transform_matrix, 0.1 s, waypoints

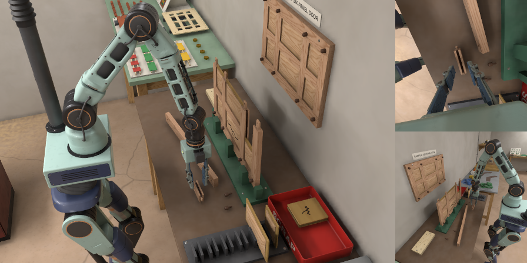R 384 -92 857, 0 -2 -100, 100 10 -1, 38. Base. Camera 199 -1180 1953, 14 77 -62, 98 -21 -5
matrix: -0.098 0.995 -0.004 0.384 0.995 0.097 -0.023 -0.092 -0.023 -0.006 -1.000 0.857; gripper: 0.038
base: 0.000 0.000 0.000

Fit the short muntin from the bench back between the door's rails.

matrix: -0.089 0.996 -0.004 0.384 0.996 0.089 -0.023 -0.092 -0.022 -0.006 -1.000 0.842
base: 0.000 0.001 0.000
